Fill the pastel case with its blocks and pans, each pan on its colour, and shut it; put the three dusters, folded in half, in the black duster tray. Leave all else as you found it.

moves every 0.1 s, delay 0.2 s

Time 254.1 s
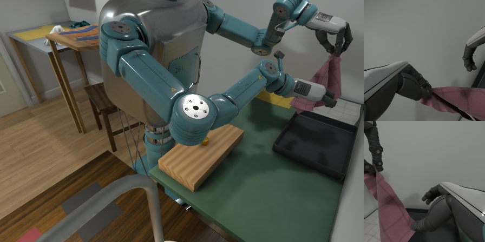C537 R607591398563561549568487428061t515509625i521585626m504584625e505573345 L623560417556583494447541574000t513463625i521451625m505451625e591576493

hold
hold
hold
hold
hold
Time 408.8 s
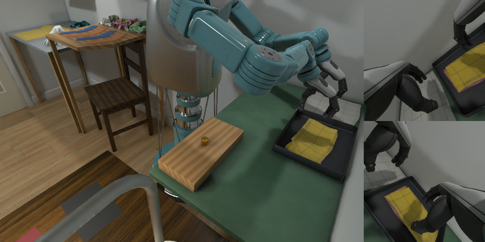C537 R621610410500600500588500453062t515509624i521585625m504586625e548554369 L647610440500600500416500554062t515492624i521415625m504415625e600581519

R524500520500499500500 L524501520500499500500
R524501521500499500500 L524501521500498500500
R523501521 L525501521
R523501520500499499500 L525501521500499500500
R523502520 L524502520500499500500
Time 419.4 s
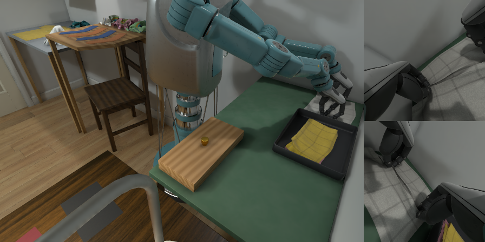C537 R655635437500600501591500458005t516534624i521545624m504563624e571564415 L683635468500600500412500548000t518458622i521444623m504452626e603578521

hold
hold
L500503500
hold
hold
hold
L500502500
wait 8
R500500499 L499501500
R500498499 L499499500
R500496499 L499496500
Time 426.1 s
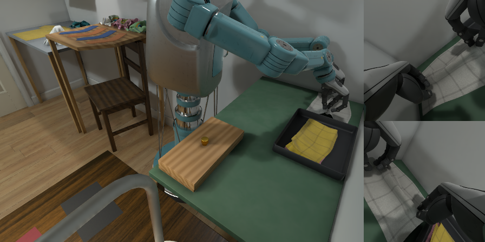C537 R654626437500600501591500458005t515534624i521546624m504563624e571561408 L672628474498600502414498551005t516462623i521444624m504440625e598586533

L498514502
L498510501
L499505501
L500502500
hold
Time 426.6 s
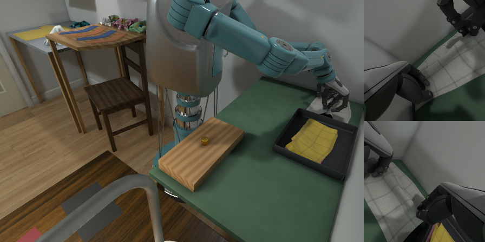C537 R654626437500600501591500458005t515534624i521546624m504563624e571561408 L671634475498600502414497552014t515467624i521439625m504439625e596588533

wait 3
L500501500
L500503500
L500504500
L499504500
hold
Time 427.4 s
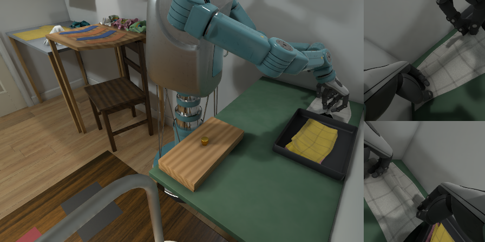C537 R654626437500600501591500458005t515534624i521546624m504563624e571561408 L672635475498600502414498552013t515467624i521439625m504439625e596588533

L499503501
L498503502
L496503503
L495503504i500499500
L494503505
L494503505
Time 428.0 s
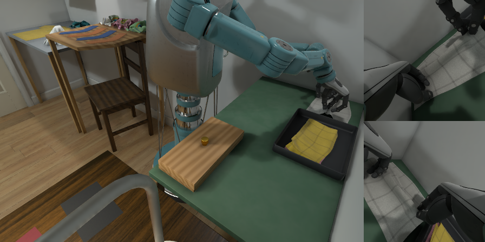C537 R654626437500600501591500458005t515534624i521546624m504563624e571561408 L671635476499600501414498552015t515467624i521436626m504439625e595589534

L494503505i500504499
L495503506i500505499
L495503506
L494503505i500505499
L494503505i500505499
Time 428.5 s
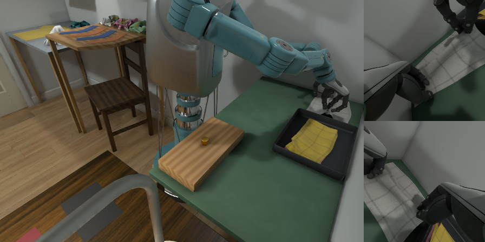C537 R654626437500600501591500458005t515534624i521546624m504563624e571561408 L668635478499600501414498552015t515467624i521437626m504439625e594590537

L494502505
L494502505
L496502504
hold
hold
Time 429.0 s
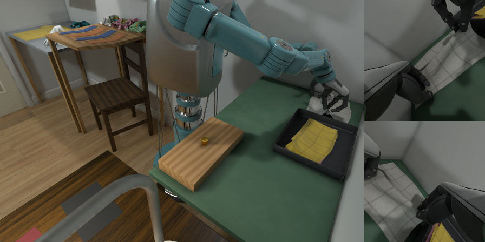C537 R654626437500600501591500458005t515534624i521546624m504563624e571561408 L666635480498600501414498552013t515468624i521440625m504439625e592592539

Li500501500
Li499500500
L500500500500500500500
L499499501
L499495501i500499500
L500490501
L502487499
L504485497i500499500
L507486494
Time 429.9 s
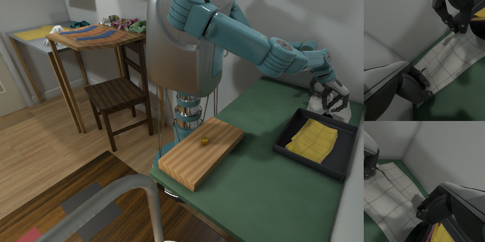C537 R654626437500600501591500458005t515534624i521546624m504563624e571561408 L666632480498600502414498552014t515468624i521440625m504439625e592591540

L511489490500499500500
L514492488
L515493488499499499500
L515495487499499499500
L515498487e514485489
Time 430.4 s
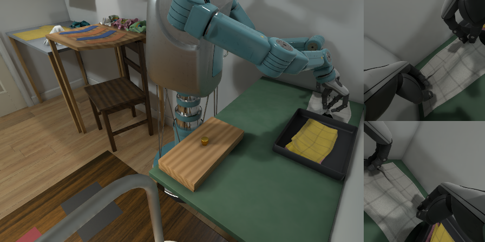C537 R654626437500600501591500458005t515534624i521546624m504563624e571561408 L671626476498600501414498551014t515468624i521439625m504439625e597587534

L515501488500499500500e514484491
L514501492
L510501493500499499500
L506500495
L503501497
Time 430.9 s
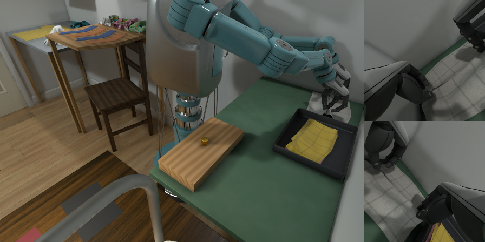C537 R654626437500600501591500458005t515534624i521546624m504563624e571561408 L679626470499600501413498549014t515468624i521439625m504439625e603580528

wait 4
L500500500
hold
hold
hold
Le495504492
Le491507487
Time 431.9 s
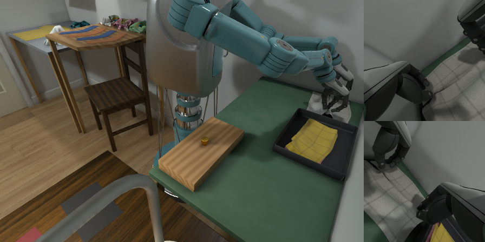C537 R654626437500600501591500458005t515534624i521546624m504563624e571561408 L680626469500600501413499549014t515468624i521439625m504439625e603580527

Le491506486
Le492505487
hold
hold
L500500500500500500500
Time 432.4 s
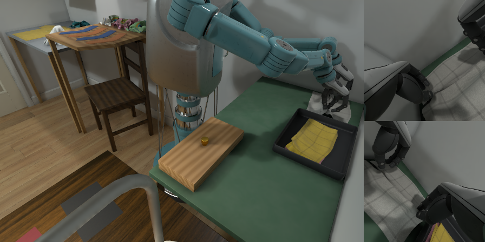C537 R654626437500600501591500458005t515534624i521546624m504563624e571561408 L680626469499600501413499549014t515468624i521439625m504439625e600582521

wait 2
L498500501
L496500502
L493501505e498505510
L491501507e497506515
L488502509500500501500e497508518
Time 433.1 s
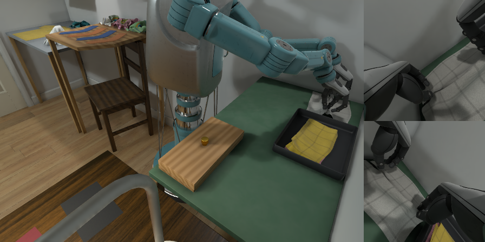C537 R654626437500600501591500458005t515534624i521546624m504563624e571561408 L679626469499600501413499549014t515468624i521439625m504439625e599584523

L486503509e497508521
L486504510500501501500e497507522
L487505510e495507517
L488508508
L491511506501500501500
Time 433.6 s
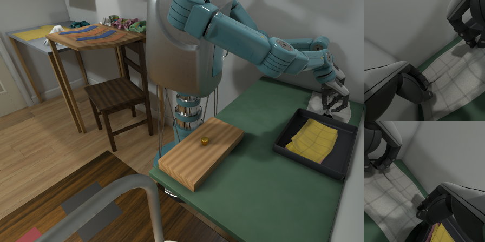C537 R654626437500600501591500458005t515534624i521546624m504563624e571561408 L672628474499600501413498550014t515468624i521439625m504439625e596588533

L494513504
L496513502
L498510501
L499506501
hold
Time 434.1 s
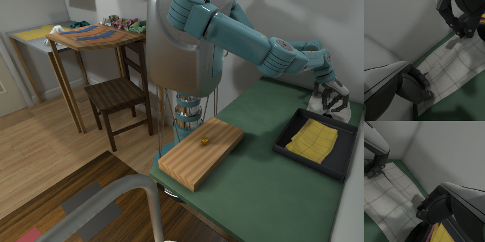C537 R654626437500600501591500458005t515534624i521546624m504563624e571561408 L668634477498600502413497550014t515468624i521439625m504439625e593590535

hold
hold
L500501500
L500503500
L500505500
L500504500
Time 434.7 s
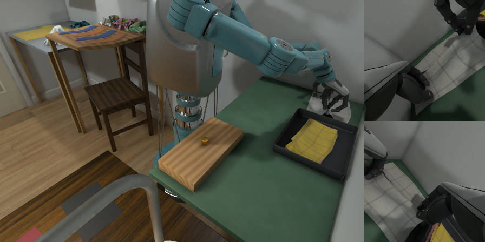C537 R654626437500600501591500458005t515534624i521546624m504563624e571561408 L668635477498600502413497550014t515468624i521439625m504439625e593591535

L499504500
Li501499501
L498503501
L496503502
L494503503
L493503504i500499500
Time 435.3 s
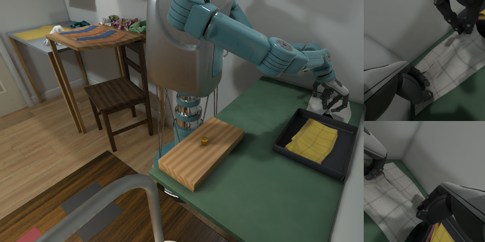C537 R654626437500600501591500458005t515534624i521546624m504563624e571561408 L668635477498600501413498550014t515468624i521439626m504439625e593591536

L493504504
L493504504i500503499
L493504505i500505499
L493503505i500506498
L493503505i499507498
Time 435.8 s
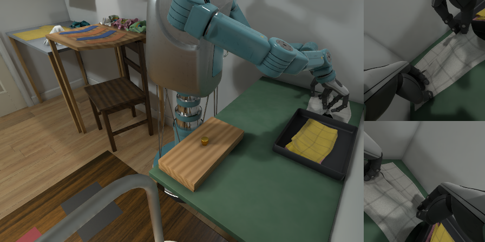C537 R654626437500600501591500458005t515534624i521546624m504563624e571561408 L665635479499600501413498550016t515468624i522434626m504439625e591593538

L494503504
L494503504i499505499
L494502504
L494502505i500502500
L495503505
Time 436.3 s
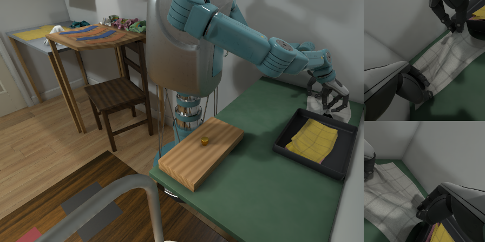C537 R654626437500600501591500458005t515534624i521546624m504563624e571561408 L662635480498600501413498550013t515468624i521441625m504438625e589594540

L494503505i501500500
L494503505
L494503505i500501500
L493503504
L494503504
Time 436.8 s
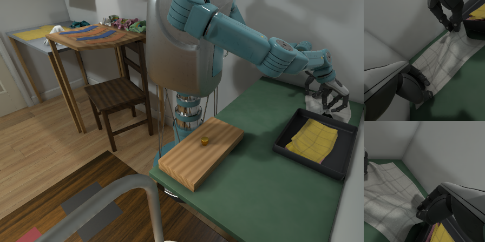C537 R654626437500600501591500458005t515534624i521546624m504563624e571561408 L660635482499600501413498550014t515468624i522438626m504439625e587595543

hold
hold
Li500504498
Li500505498
hold
Li499503499
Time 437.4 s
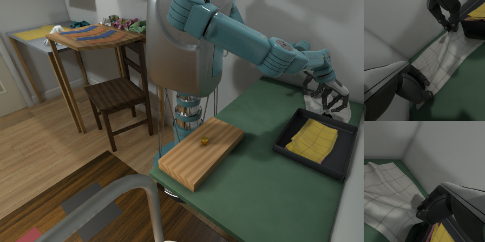C537 R654626437500600501591500458005t515534624i521546624m504563624e571561408 L659635483498600501413498550014t515467624i522439625m504439625e586596544

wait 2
Lt499500500
Li500501500
L500500500500500500500t499507500i500494500m501493500
L500499500t500510500i500491500m501490500
L500496500t500508500i500490500m501490500
L500491499t501503500i500495501m500496500
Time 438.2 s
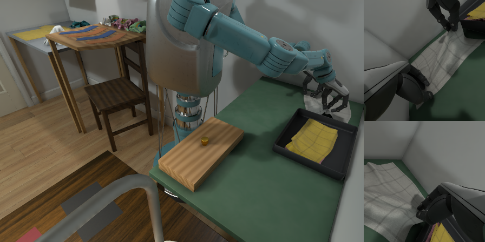C537 R654626437500600501591500458005t515534624i521546624m504563624e571561408 L659635483498600501413498550023t515472624i521435625m505433625e586596544

L503488497m499500500
L507488495m499502500
L511490493
L514492491500500499500
L516495489
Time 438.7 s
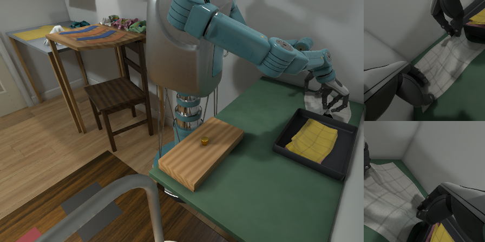C537 R654626437500600501591500458005t515534624i521546624m504563624e571561408 L661630481498600501413498550030t515476624i521430626m504430625e589594542

L517497489
L517499489499500500500
L516501489499499499500
L515503490
L513503491e510491491
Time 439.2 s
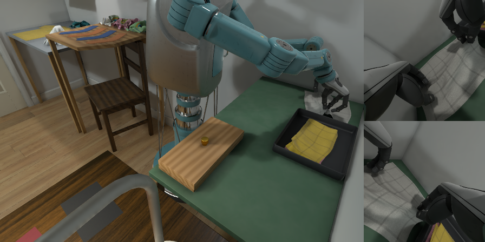C537 R654626437500600501591500458005t515534624i521546624m504563624e571561408 L670629475499600501413499549030t515476624i521430626m504431625e595589534

L510503494e509491496
L506502496e507493499
L503501498e504496500
hold
hold
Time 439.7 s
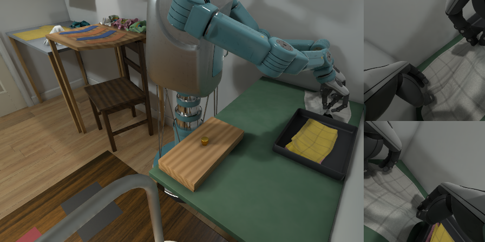C537 R654626437500600501591500458005t515534624i521546624m504563624e571561408 L675630472500600501413499549030t515476624i521430626m504431625e599585531

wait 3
L501501499t500499500i500502500
L502501499t500494499i500505499m500502500
L503502497t500498500i500503500
L504504497499499500500t500496499i500503499
L504505497t501490497i500507498m500503499
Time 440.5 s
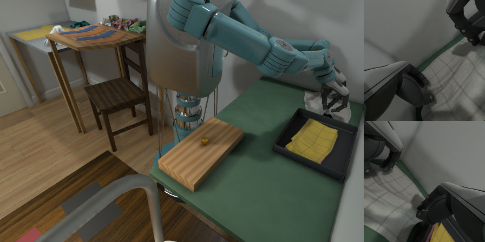C537 R654626437500600501591500458005t515534624i521546624m504563624e571561408 L675630472500600501413499549024t515472624i521434625m504432625e600584530

L502506498t500499500i500501500m500501500
L501507499t500494499i500504499m500502499
L500508500t499506502i500496502m500500501
L500506500i500496501
L499504500
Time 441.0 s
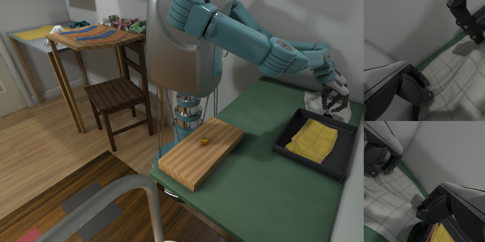C537 R654626437500600501591500458005t515534624i521546624m504563624e571561408 L677634471500600500412500548016t516467623i521438624m504434625e600584529

hold
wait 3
L500501500
hold
L500502500
hold
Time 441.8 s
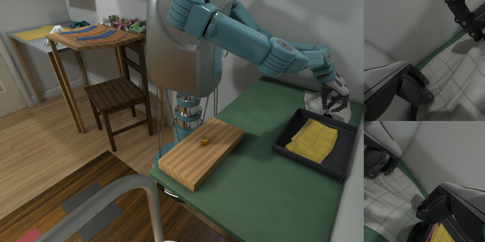C537 R654626437500600501591500458005t515534624i521546624m504563624e571561408 L676635471500600500412500548024t515472624i521433625m504434626e599584528

L500502500
hold
Li501500500m500499500
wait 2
Lt500494500i500505500m500505500
hold
Li500505500m500505500
Lt500498500i500506500m500505500
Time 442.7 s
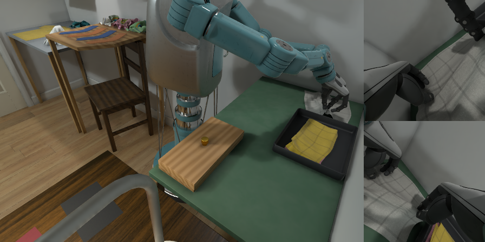C537 R654626437500600501591500458005t515534624i521546624m504563624e571561408 L677635471500600500412500548020t515471625i521436626m504437625e600584528

Lt500498499i500505500m500505500
Li500506500m500505500
Li500506500m500505500
Li500507500m500505500
L499502501i500508499m500506500
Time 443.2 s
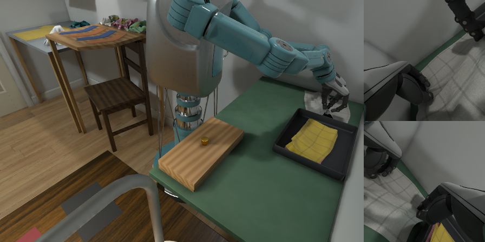C537 R654626437500600501591500458005t515534624i521546624m504563624e571561408 L677635470500600500412500548011t515469624i521443626m504444626e600584528

Li500509498m500506500
Lm500506500
Lt501496499i499505498m500502498
L499503501t501487497i498508497m501504497
Lt502480494i498511495m501506496
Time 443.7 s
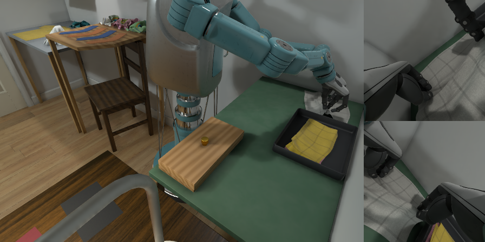C537 R654626437500600501591500458005t515534624i521546624m504563624e571561408 L677635470500600500412500548002t515468624i521453625m504451626e600584528

Lt502480493i498512494
hold
L500502500
Li495511495m500506498
hold
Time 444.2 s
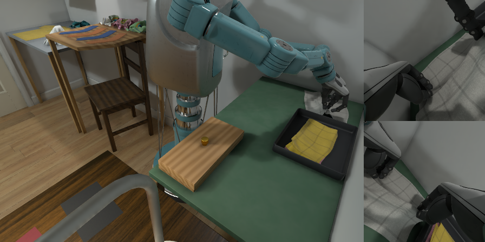C537 R654626437500600501591500458005t515534624i521546624m504563624e571561408 L676635471500600500412500548000t516466624i526454624m504452624e599584528

Lt502481494
Lt503480493i497513494m501506497
hold
hold
Lt504479493m500506497
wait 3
